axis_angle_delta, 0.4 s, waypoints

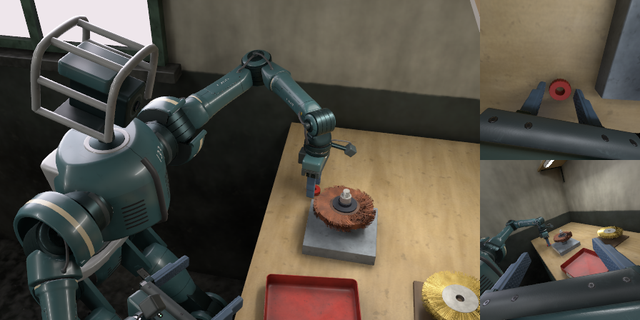R 431 -253 1127, 25 97 -7, 97 -25 -6, 110. L 409 344 874, -1 0 -100, 7 -100 0, 50. Base. Camera 737 -723 1800, -37 71 -60, 89 45 -2

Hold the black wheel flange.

right position: 0.0 0.0 0.0
left position: 2.2 -2.3 12.0; rotation: 0.02 -0.97 -0.24 8.0
base: 0.0 0.0 0.0
